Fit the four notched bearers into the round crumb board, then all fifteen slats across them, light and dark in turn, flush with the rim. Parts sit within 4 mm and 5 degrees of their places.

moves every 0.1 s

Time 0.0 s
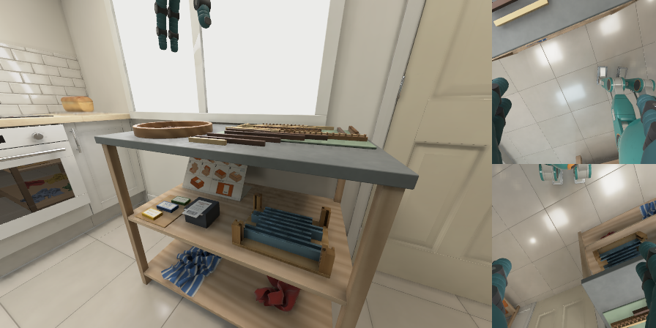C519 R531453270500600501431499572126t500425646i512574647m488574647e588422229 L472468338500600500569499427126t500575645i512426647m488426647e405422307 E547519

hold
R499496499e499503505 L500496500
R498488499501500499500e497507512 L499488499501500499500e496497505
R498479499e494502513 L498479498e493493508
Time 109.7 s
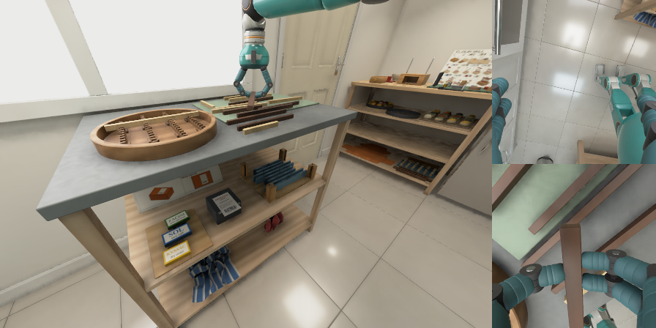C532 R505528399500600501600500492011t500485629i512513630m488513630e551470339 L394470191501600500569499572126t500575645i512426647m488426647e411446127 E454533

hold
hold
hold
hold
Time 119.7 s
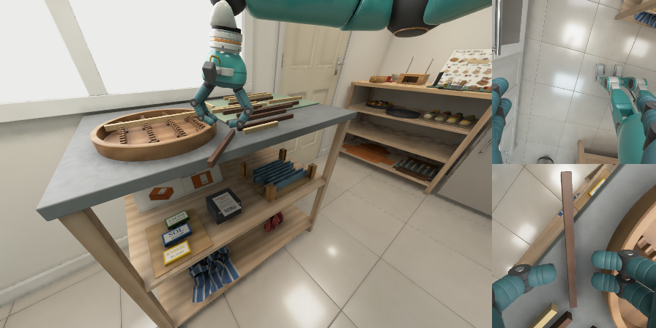C532 R485534346492600501402492517031t500475629i512523631m488523630e564481338 L394470191500600500569500572126t500575645i512426647m488426647e411446127 E454533

R499504503
hold
hold
R500501501501501500500t500502500i500498500m500499500
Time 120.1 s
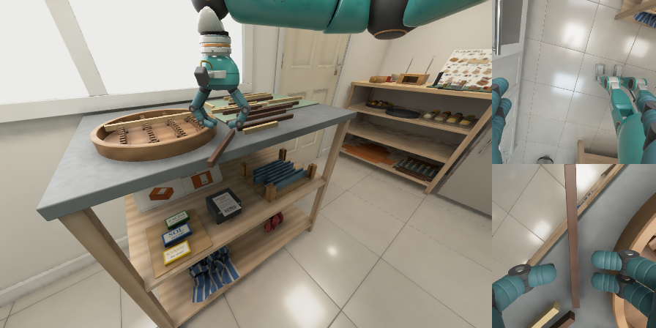C532 R485535347499600500402499517031t500475629i512523631m488523630e559481338 L394470191501600500569499572126t500575645i512426647m488426647e410446127 E454533

R500501502t500505500i500495500m500495500
R500500501500501500500t500505500
Rt500504500i500495500m500495500
hold
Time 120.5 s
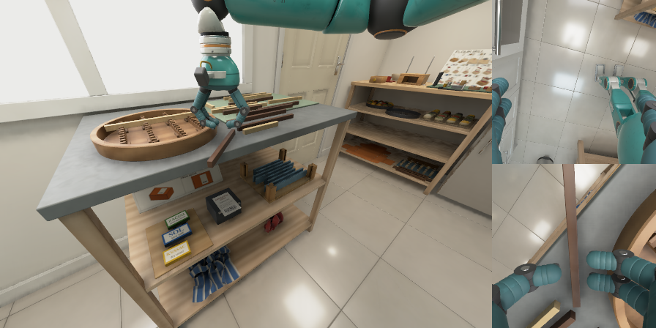C532 R485535347500600501402499519021t500480629i512519631m488519630e559481338 L394470191501600500569499572126t500575645i512426647m488426647e411446127 E454533

Rt500498500i500499500m500500501
Rt500500499i500498499m500498500
Rt500499500i500499500m500499500
Rt500503499i500498499m500498499
Rt500501500i500500501m500499500
Rt500503499i500498499m500498499
Rt500501501i500501501m500500501
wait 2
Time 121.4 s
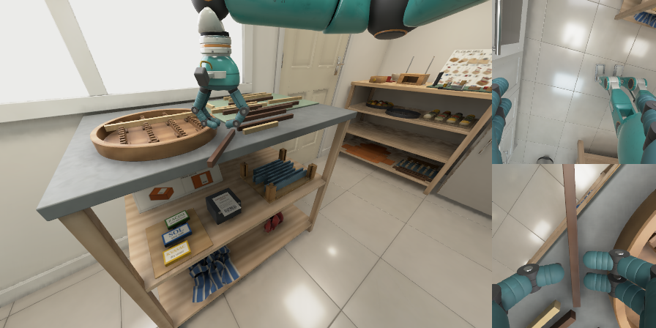C532 R485535347499600501402499519017t500482630i512516631m488516631e559481338 L394470191501600500569499572126t500575645i512426647m488426647e411446127 E454533

R500509500
R500518500
R501521500
R500518500
